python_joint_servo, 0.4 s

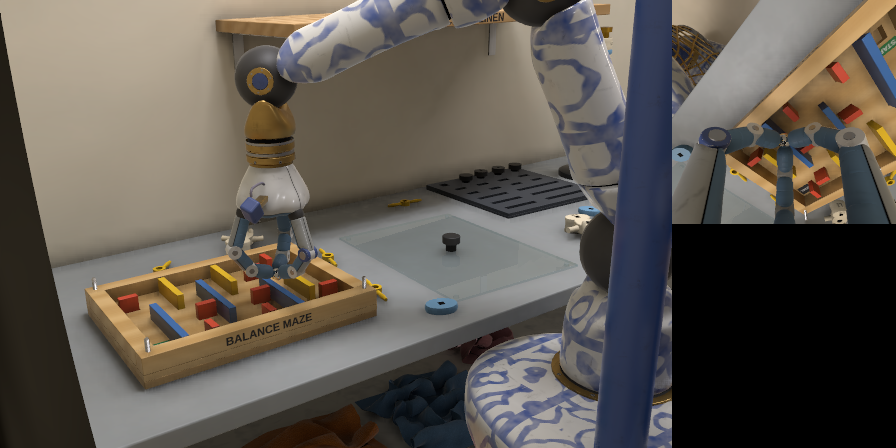R joints -57 15 -5 99 2 66 34, 322 347 79, 0 0 -100, 95 30 0, 10, tips 0 -13 132, 11 7 133, -10 7 133. Torso joints 374. Base. Camera -454 734 433, 81 -50 -32, -53 -85 -3
arm.servo_j([-0.992, 0.264, -0.083, 1.728, 0.028, 1.148, 0.596])
arm.gripper.move(0.010)
arm.move_thumb(0.000, -0.013, 0.132)
arm.move_index(0.011, 0.007, 0.133)
arm.move_middle(-0.010, 0.007, 0.133)
torso.move(0.374)
base.move(0.000, 0.000, 0.000)

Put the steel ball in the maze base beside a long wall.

arm.servo_j([-0.991, 0.264, -0.084, 1.728, 0.029, 1.148, 0.594])
arm.gripper.move(0.000)
arm.move_thumb(0.000, -0.007, 0.127)
arm.move_index(0.002, 0.004, 0.128)
arm.move_middle(-0.001, 0.001, 0.126)
base.move(0.000, 0.074, 0.000)
